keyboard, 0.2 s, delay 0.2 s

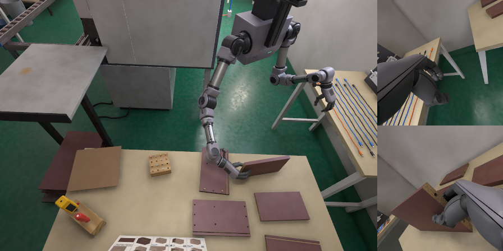R 371 999 459, 96 21 18, 18 0 -98, 16, tips 15 27 125, 21 58 126, 5 58 126, -12 58 122, -30 58 110. L 909 904 872, -1 100 0, -49 0 87, 44, tips 15 -17 124, 23 -76 125, 5 -76 125, -13 -76 122, -34 -77 110. Base. Camera 1855, 3 79 61, 100 -3 0

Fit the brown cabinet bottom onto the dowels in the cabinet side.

R> x16 thumb 7 32 -29 index -1 -20 -13 middle 0 -11 -6 ring 1 -5 -2 little 0 -3 -1
